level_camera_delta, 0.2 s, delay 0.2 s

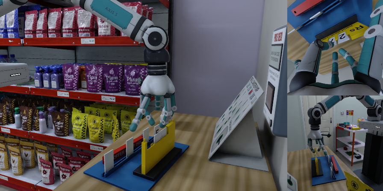R 46 230 659, 4 100 -2, 93 -4 -36, 22, tips 0 -19 147, 112 -36 130, 11 15 146, -11 15 147, -112 -37 130. Base. Camera 380, 0 22 98, 100 0 0

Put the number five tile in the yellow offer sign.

R501492537500426502501t500501500i500500499m500500500r499500500l500500499
